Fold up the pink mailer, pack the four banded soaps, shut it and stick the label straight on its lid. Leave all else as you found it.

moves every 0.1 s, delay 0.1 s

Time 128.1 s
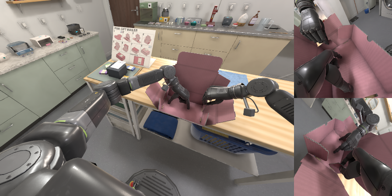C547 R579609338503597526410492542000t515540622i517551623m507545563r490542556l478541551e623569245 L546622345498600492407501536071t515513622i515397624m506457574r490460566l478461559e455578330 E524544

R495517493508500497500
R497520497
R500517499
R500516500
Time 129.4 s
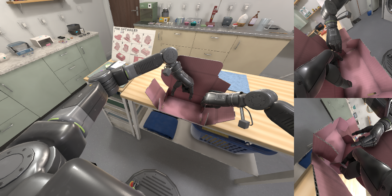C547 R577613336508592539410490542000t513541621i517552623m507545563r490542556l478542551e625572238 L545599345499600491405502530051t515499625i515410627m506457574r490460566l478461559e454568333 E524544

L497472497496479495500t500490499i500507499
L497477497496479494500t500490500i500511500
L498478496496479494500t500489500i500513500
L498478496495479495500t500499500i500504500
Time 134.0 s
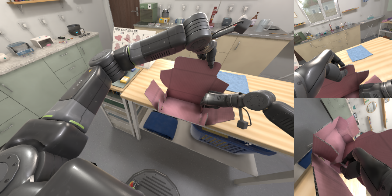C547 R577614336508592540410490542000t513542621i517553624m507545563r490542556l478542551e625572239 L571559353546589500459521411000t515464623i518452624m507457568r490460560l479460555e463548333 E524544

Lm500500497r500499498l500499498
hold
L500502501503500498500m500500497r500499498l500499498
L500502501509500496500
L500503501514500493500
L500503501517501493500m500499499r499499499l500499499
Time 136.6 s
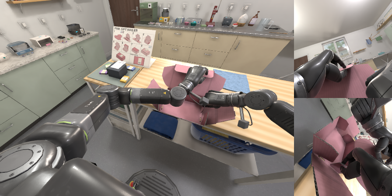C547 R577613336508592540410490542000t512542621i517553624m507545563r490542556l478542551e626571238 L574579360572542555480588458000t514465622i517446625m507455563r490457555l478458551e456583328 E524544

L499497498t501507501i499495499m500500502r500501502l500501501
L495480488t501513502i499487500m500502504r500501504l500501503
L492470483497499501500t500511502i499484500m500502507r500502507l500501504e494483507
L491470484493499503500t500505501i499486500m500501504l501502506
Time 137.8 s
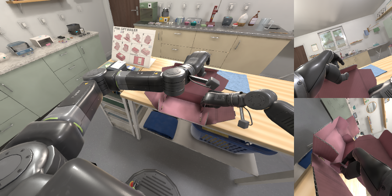C547 R577613336508592540410490542000t512542621i517553624m507545563r490542556l478542551e625571238 L561560346566562542471572437017t515475624i515431625m507457574r491460567l478461559e448565333 E524544

L495496498r500500499
hold
hold
hold
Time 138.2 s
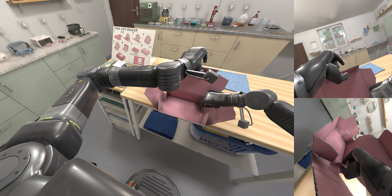C547 R577613336508592540410490542000t512542621i517553624m507545563r490542556l478542551e625571238 L557556344565565540470570435017t515475624i515431625m507457574r490460566l479461560e445562333 E524544

hold
hold
L500500502
hold
L500500502
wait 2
L485503500498501508500t500507500i500493500
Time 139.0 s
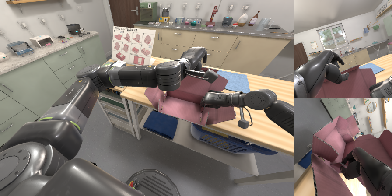C547 R577613336508592540410490542000t512542621i517553624m507545563r490542556l478542551e626571238 L557557345565565540470570435017t515475624i515431625m507457574r490460566l479461560e445562333 E524544

L470506500497501515500t500513500i500488500e474479499
L459507500497500520500t500517500i500483500e466474498
L458508499497500520500t500519500i500482500e467475496
L459508499496500521500t500515500i500485500e469477495
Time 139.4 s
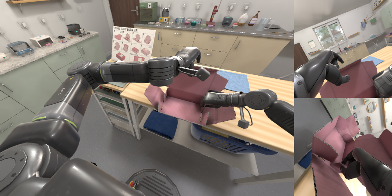C547 R577613336508592540410490542000t512542621i517553624m507545563r490542556l478542551e626571238 L548559344554575538460563433033t515486624i515419625m507457574r490460566l479461560e437556333 E524544

L459508499496501521500t500510500e471480493
L458509500496501521500e472481491
L456512500496501521500
L452516501495500519500
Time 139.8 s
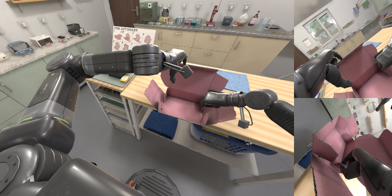C547 R577613336508592539410490542000t512542621i517553624m507545563r490542556l478542551e626571238 L531563344533588534445547431056t515502624i515405625m507457574r490460566l479461560e426549330 E524544

L451521501495501517500
L450524502495501513500
L450527503496501511500
L450529504496501508500
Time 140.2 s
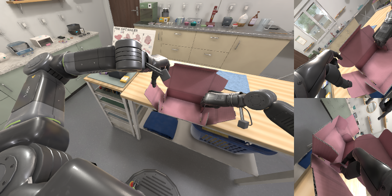C547 R577613336508592540410490542000t512542621i517553624m507545563r490542556l478542551e626571238 L512570344513595528435530430056t515502624i515405625m507457574r490460566l479461560e413548325 E524544

L451530504496501507500
L452532504495501506500
L456533503496499505500
R502515499 L469538501499493503500
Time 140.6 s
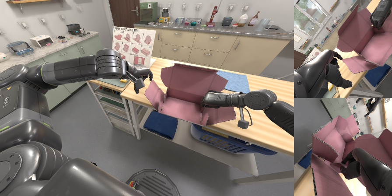C547 R577613336508592540410490542000t512542621i517553624m507545563r490542556l478542551e626571238 L493582345504597523432520429056t515502624i515405625m507457574r490460566l479461560e396552313 E524544

L484543498502487501500
R502516499 L499545496503482498500e507514507
R502517499 L508541496504481497500e519516518
L521528492505481497500
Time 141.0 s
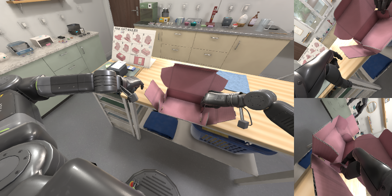C547 R577613336508591540410490542000t512542621i517553624m507545563r490542556l478542551e626572239 L484597344500597524442519421056t515502624i515405625m507457574r490460566l479461560e391556308 E524544

L532514488504483498500
L540504485504483499500
L541503484503483499500
L542503483504483500500e582519534
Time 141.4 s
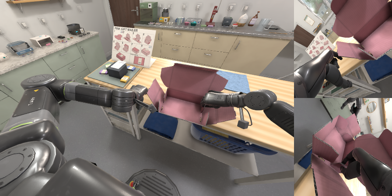C547 R577613336508591540410490542000t512542621i517553624m507545563r490542556l478542551e626572238 L493604340497596529463526411056t515502624i515404625m507457574r490460566l479461560e408563321 E524544

L541503483503484500500e582504527
L536502485502486500500i501501501e578467523
L526500489501486501500e569439516
L518498493502485501500i500501501e562434507
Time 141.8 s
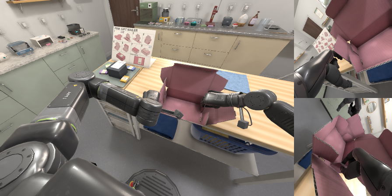C547 R577613336508591540410489542000t512542621i517553624m507545563r490542556l478542551e626571238 L507606333493595531483530406056t515502624i515404625m507457574r490460566l479461560e437565332 E524544

R502516499497500499500 L518499492501483501500e563444498
L521500491501481500500e563457492
L519499494500481500500e551470490
L516499498499482500500e537484491
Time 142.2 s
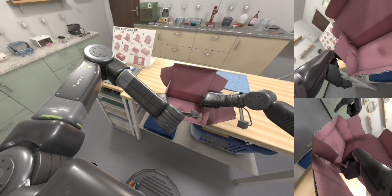C547 R577613336508591540410490542000t512542621i517553624m507545563r490542556l478542551e626571238 L514605330486594531502532405056t515502624i515405626m507457574r490460566l479461560e461543333 E524544

L512500500497483500500i500500499e525490493
L511500501497484500500e522492493
L510500502497485500500i500499499e520489492
L509501502498487500500e519487491
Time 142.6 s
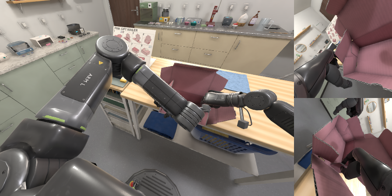C547 R577613336508591540410490542000t512542620i517553624m507545563r490542556l478542551e626571238 L518605329480594526524531408056t515502624i515406625m507457574r490460566l479461560e473537330 E524544

L508500502498487500500e519486490
L508500502499487500500e519488490
L509500503498484500500e520488488
L510500505498481500500e522486486
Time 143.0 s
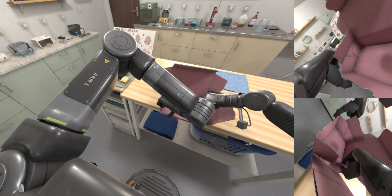C547 R577614336508591540410489542000t512542620i517553624m507545563r490542556l478542551e625572239 L521606330476595521540529413056t515502624i515405625m507457574r490460566l479461560e480533327 E524544

L511500506498480500500i501500501e522489486
L510499506498480499500
L509500506498481499500e510512499
L508501507498481499500m499500500e507519502
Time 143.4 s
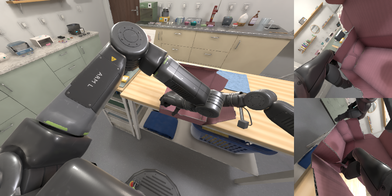C547 R577613336508591540410489542000t512542620i517553624m507545563r490542556l478542551e625571238 L524605330472595514558528424057t514502624i515404625m507456574r490460566l479461560e487529322 E524544

L508501507498482499500t502498500e508515500
R501516499 L508501506499484499500t501494501i499506501m499500499r500500499l500500499e509508497
L506500505499490499500t501489501i499512501m500500497r500500497l500500497
L504501503t502490501i500513502l501500497
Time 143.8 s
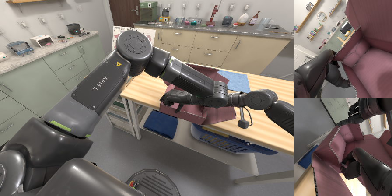C547 R577613336508591540410490542000t512542620i517553624m507545563r490542556l478542551e626571238 L527604331472596505577525442055t514500625i516403626m506456575r490460566l479461559e490533321 E524544

Li500512501m500500497r500500497
Lt503497500i500509501m500500497r500500497l501499497
Lt503501500i500506501m500500497
L506501502499502500500t503503500i500504501m500500497r500500497
